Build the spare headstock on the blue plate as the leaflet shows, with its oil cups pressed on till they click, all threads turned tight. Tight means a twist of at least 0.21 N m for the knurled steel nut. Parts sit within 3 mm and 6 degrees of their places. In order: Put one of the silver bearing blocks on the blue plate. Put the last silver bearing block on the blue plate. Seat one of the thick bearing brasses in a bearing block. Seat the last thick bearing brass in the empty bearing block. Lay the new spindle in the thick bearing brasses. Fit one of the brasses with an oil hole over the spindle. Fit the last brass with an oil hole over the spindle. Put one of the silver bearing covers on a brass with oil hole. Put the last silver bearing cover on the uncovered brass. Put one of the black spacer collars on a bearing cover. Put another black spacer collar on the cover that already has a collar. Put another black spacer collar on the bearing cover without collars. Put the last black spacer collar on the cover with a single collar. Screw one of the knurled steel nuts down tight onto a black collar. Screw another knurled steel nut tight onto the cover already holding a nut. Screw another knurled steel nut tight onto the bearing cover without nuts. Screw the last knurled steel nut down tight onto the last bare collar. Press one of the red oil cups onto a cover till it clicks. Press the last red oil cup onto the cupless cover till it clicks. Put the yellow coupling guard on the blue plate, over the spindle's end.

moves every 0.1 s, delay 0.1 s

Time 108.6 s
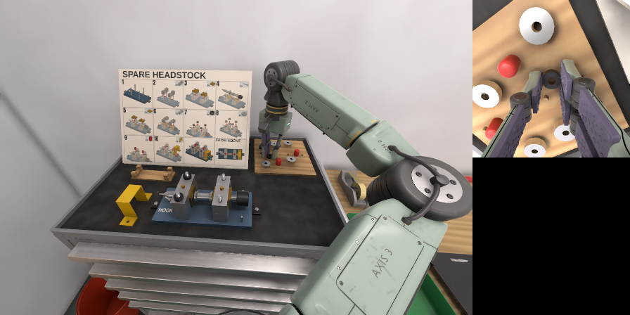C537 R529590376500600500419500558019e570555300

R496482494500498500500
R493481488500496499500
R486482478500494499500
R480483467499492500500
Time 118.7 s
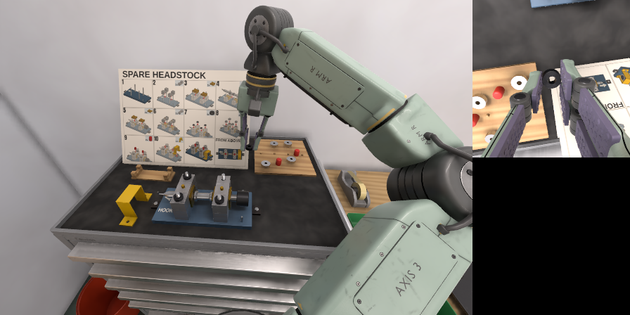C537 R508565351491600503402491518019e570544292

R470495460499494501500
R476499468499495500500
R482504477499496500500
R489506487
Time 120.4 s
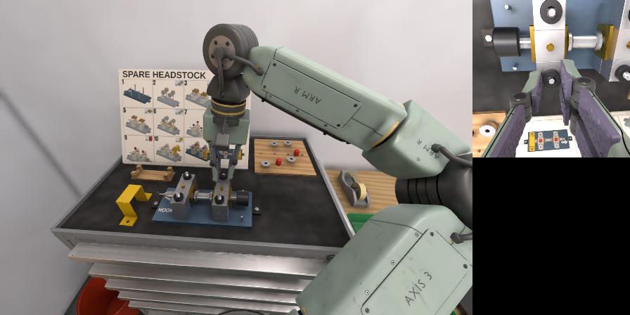C537 R493571331491600501401490507019e572545290

hold
hold
hold
R500500500500499500510
R500500500500499500509
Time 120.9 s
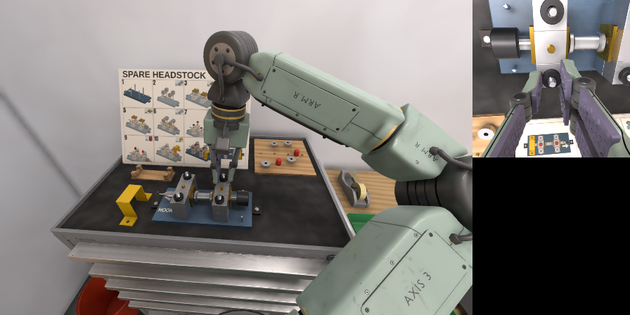C537 R493573331491600501401491507019e572546291

hold
hold
hold
hold
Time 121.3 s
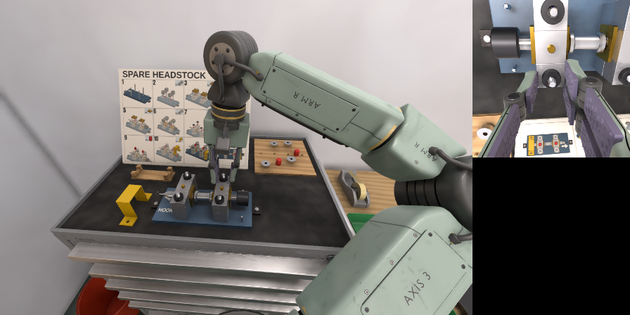C537 R493573331491600501401491506028e572546291

R500497500
R501491501
R505486506500501500514
R512485513500503499500e498492497
R521492522500505498500e499495497
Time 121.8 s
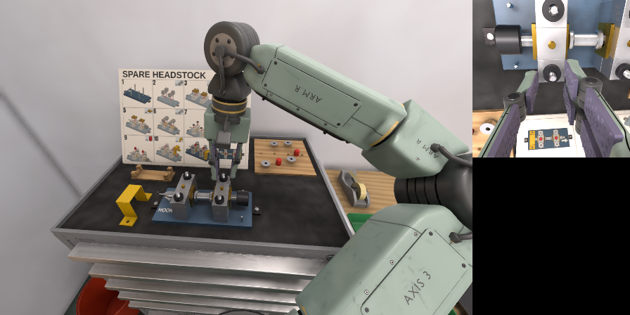C537 R494569332490600501401490507028e571544291

R530503531499506497500e502502499
R536511537499506497500e503507501
R538515539500507496500
R537517538500507496500
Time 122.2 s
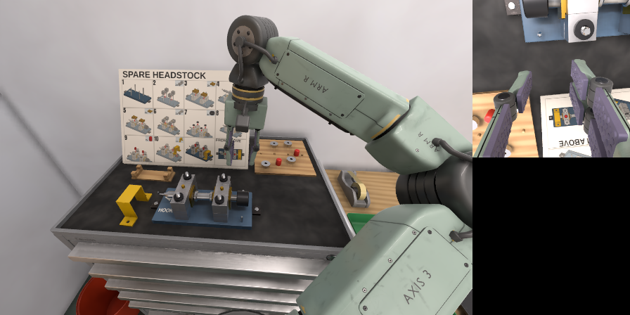C537 R505569344494600500401494515042e572545290

R536518537500507496500
R531518532501506497500
R522517523501504497500
R513515514501503498500
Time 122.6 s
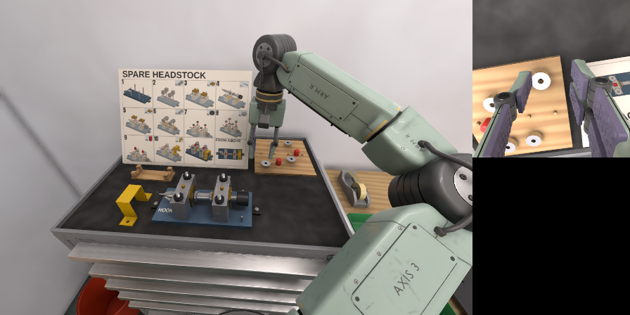C537 R520576359498600499403498525042e572548293

R505511506
R502507502
hold
hold
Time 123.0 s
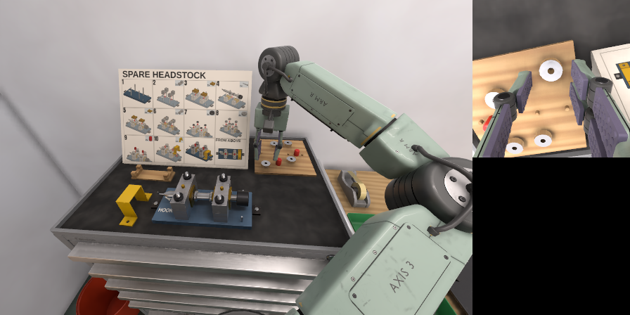C537 R524581363500600500404500527042e572551294

hold
R500505500
R500510500
R500514500e502498495
R500516500e501491492
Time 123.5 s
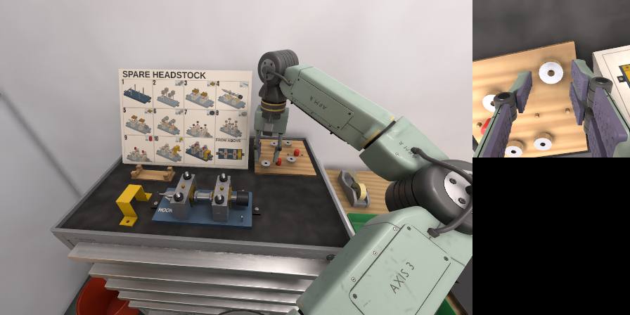C537 R524584363500600500404500527042e573552294

R500512500e501494494
R500508500
hold
hold
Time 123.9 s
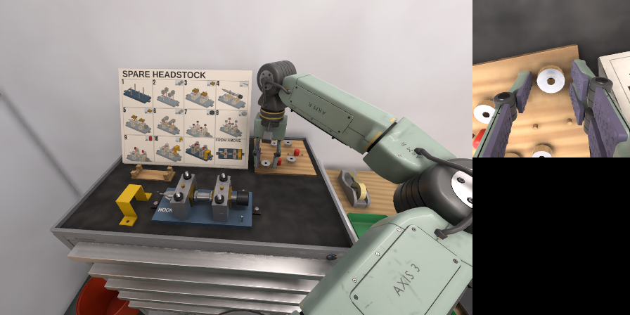C537 R524589363500600500404500527042e574550291

R500500500500500500477
R500500500
hold
hold
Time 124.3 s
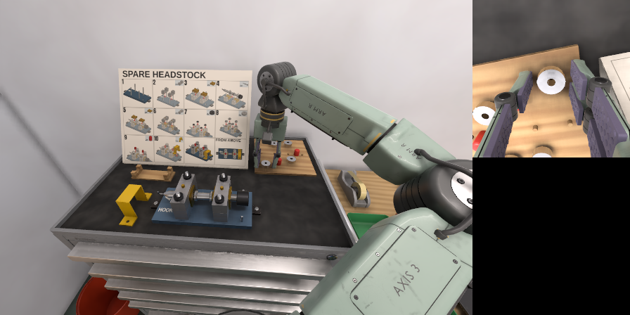C537 R524589363500600500404500527038e574550291

hold
hold
hold
hold
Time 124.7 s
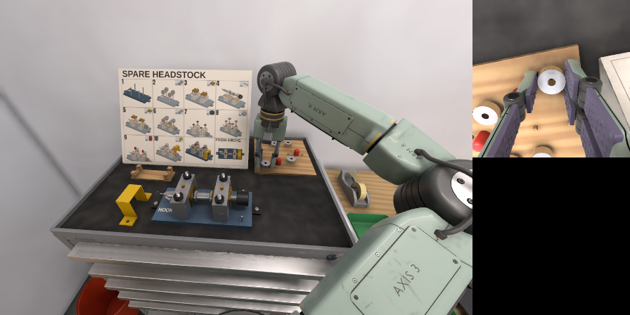C537 R524589363500600500404500527028e574550291

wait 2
R500494499
R498487498500498500500
R493477494500494500500
R486470489500490500500
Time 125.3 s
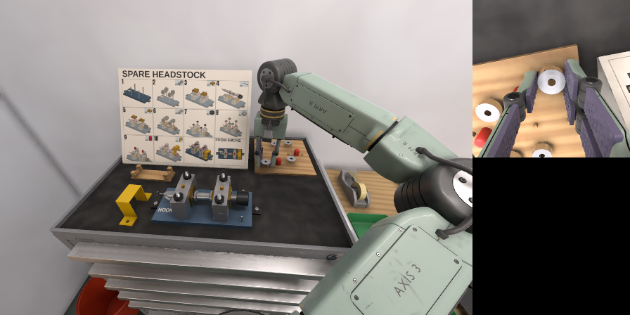C537 R523586363500600500403500526028e573549291

R477469481500484500500
R469473474500478500500
R464478470499474500500
R462481468499472500500
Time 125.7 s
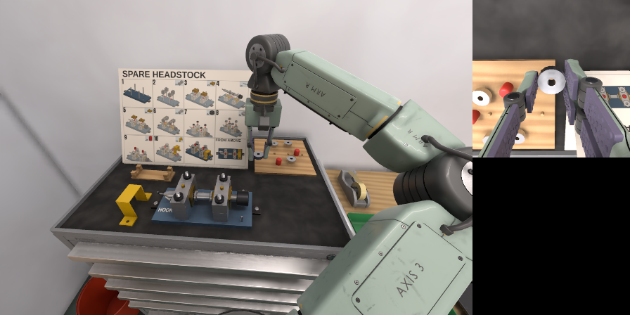C537 R514574355500600501400500503028e571544291

R461482467499472500500
R462483467499472500500e489492510
R462487468499472500500
R461491467499472500500
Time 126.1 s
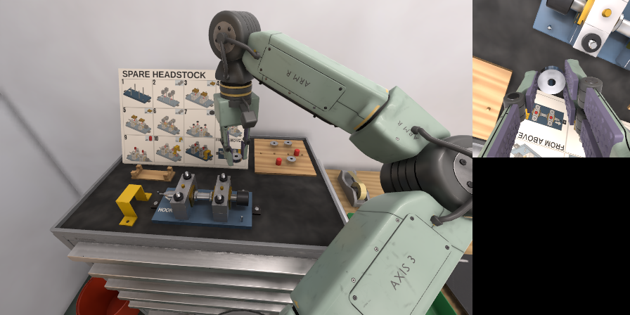C537 R498566341500600500407501463028e567541295

R460494467499472501500
R460495467499471501500
R462496468499472500500e478496519
R466497471500475500500e478495517
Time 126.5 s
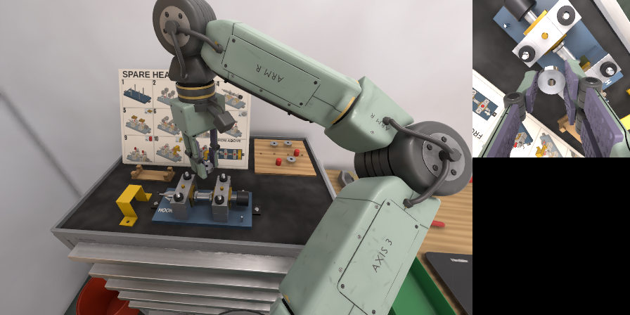C537 R483563329500600500427500432028e559540303

R473501477500481501500e483498514
R482505485499487501500
R490507492499493501500
R496506497499497500500
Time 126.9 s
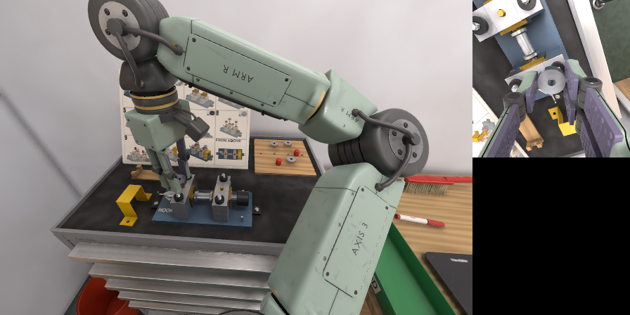C537 R470563317500600500454501411028e552539309

R499503499
R499501500500500500500
hold
R500500500
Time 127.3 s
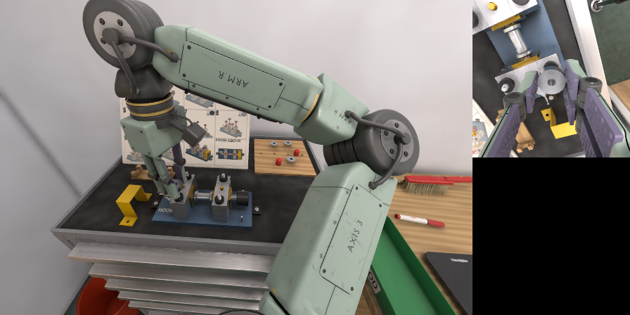C537 R469565317500600500457500410028e551540310

hold
R501503500
R501506501
R500508501
R500508500
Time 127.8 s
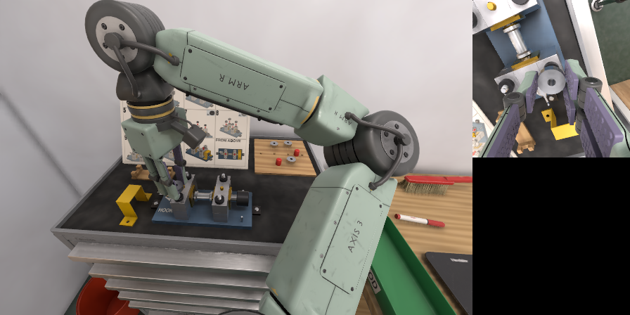C537 R469566317500600500456500410028e551541310

R500506500
R500505500500504500500
R500503500500522500500e506486486
R500501500500542500500
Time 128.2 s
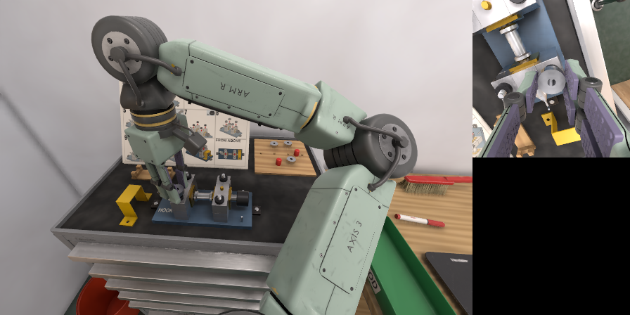C537 R469569317500600500456500410028e552542310

R500501500500553500500e505482482
R500501500500554500500e502494493
R500501500500554500500e500501500
R500501500500555500500e500502502
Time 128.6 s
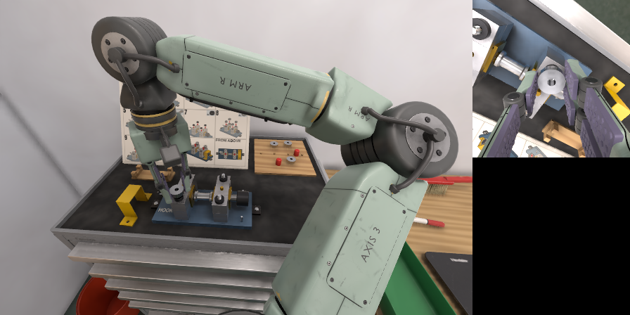C537 R469569317500600500408500460028e554535304

R500501500500555500500e500500500
R500501500500553500500e500500500
R500501500500555500500e500503502
R500501500500554500500e500498498
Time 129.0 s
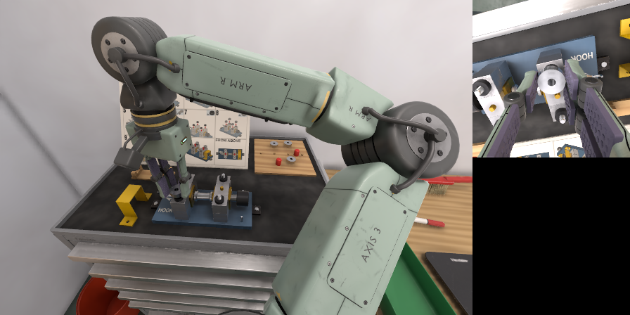C537 R469569317500600500408500539028e554535304

R499501500500554500500e500497498
R499501500500553500500e499501501
R499501500500554500500e499500501
R499501500500554500500e500499499
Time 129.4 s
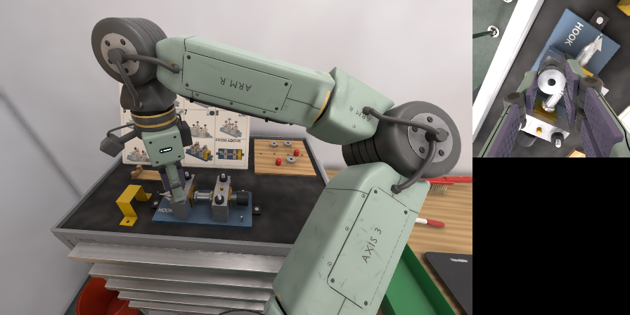C537 R469569317500600500464500593028e554535304

R499501500500555500500e500500501
R499501501500554500500e499502502
R499501501500555500500e500500500
R499501501500555500500e500500500
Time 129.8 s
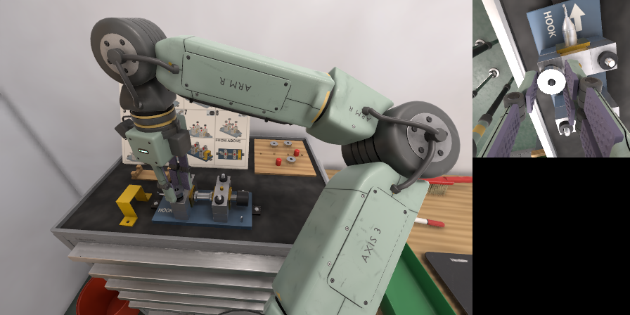C537 R469569317500600500541500591028e554535304

R499501501500554500500e500502502
R499501501500554500500e499504504
R500501501500553500500e500499499
R500501501500554500500e501498498
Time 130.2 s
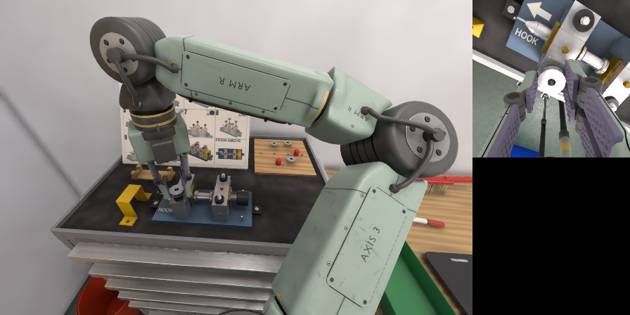C537 R468569317500600500594500533028e554535304

R500501501500554500500e500501501
R500501501500554500500e500500500
R500501501500555500500e501499498
R500501501500555500500e501497497
